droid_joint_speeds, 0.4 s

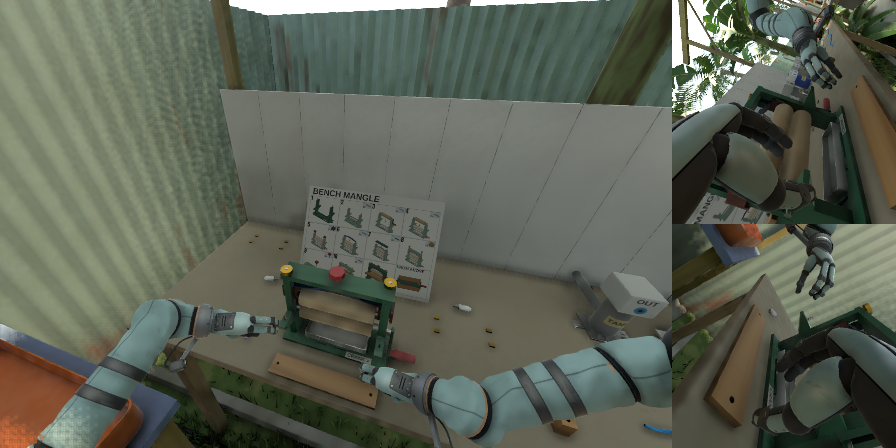R joints 59 64 -102 125 -23 -39 95, 374 -115 61, 43 17 -89, 42 83 36, 41, tips 13 13 105, 18 66 105, 3 66 106. L joints 25 32 -15 90 122 -79 -68, 472 125 126, 33 -52 -79, 19 86 -48, 41, tips 13 -13 104, 18 -66 105, 3 -66 105. Torso joints 332. Base. Camera 107 -7 643, 84 -7 -54, -8 -100 0

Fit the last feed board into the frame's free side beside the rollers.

[-0.28, -0.01, 0.07, -0.08, -0.63, -0.09, 0.18, 0.49, 0.000, 0.000, 0.000, 0.000, 0.000, 0.000, 0.000, 0.000, 0.000, 0.11, -0.15, -0.17, -0.55, 0.14, -0.35, -0.45, 0.50, 0.000, 0.000, 0.000, 0.000, 0.000, 0.000, 0.000, 0.000, 0.000, -0.001, 0.000, 0.000, 0.000]
